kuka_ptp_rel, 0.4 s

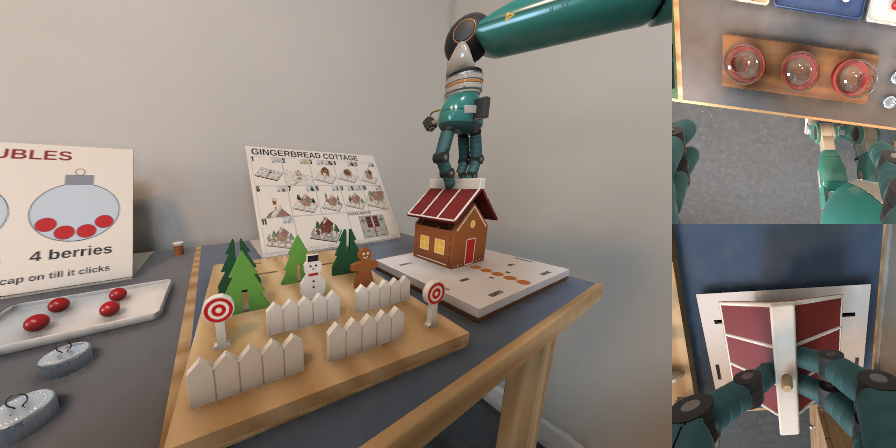R joints 114 119 -78 109 -72 93 -66, 399 -482 175, 0 0 -100, -11 -99 0, 10, tips 0 -12 145, 12 15 146, -12 15 146. L joints 127 104 -57 120 -55 113 -35, 355 323 296, 0 0 -100, 0 -100 0, 126, tips 0 75 145, 12 -74 147, -12 -74 147. Torso joints 350. Base. Head -34 10. Camera 168 -52 168, 81 -55 -18, -56 -83 0

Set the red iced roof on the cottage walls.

R: PTP_REL {A1 -0.69, A2 -0.18, A3 -0.17, A4 1.35, A5 -1.45, A6 -0.75, A7 1.19}
R: GRIP(0.0)
